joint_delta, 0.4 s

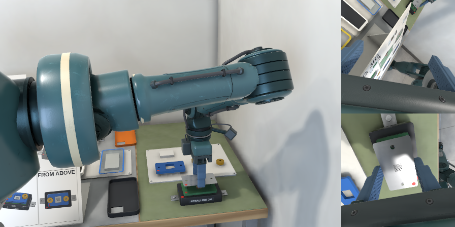R joints 29 97 -57 109 -92 62 108, 309 -491 913, 0 1 -100, -100 8 1, 53. L joints 73 33 -45 102 -72 87 5, 426 35 1211, -11 -73 -68, -87 -26 41, 110. Torso joints 464. Base. Camera -497 -271 1435, 91 -17 -37, -20 -98 -4

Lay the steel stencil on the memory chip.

R498497499500495497503490
